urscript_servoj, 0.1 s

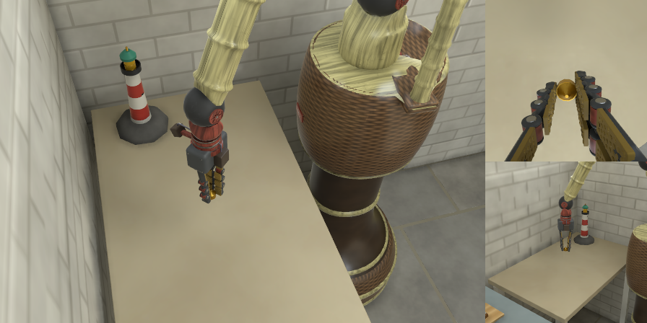R joints -29 30 22 102 1 26 -109, 503 264 137, 0 1 -100, -68 -74 0, 23. Torso joints 321. Camera 575 983 1086, -13 -64 -76, -98 20 1
servoj([-0.5064, 0.5269, 0.3850, 1.7724, 0.0111, 0.4485, -1.9025])
rq_move(211)
set_torso([0.321])

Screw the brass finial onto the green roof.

servoj([-0.4148, 0.4798, 0.3735, 1.7936, -0.0042, 0.4927, -1.9891])
rq_move(254)
